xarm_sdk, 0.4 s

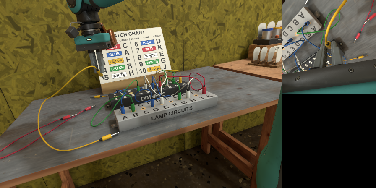R 566 201 206, 1 -1 -100, 65 76 0, 12. Camera 4 355 312, 81 -46 -36, -53 -84 -11
arm.set_servo_cartesian([565.5, 201.4, 206.0, -179.8, 0.5, 139.6])
arm.set_gripper_position(90)

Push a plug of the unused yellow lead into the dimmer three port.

arm.set_servo_cartesian([593.8, 92.9, 205.7, -180.1, -16.4, 170.2])
arm.set_gripper_position(1)
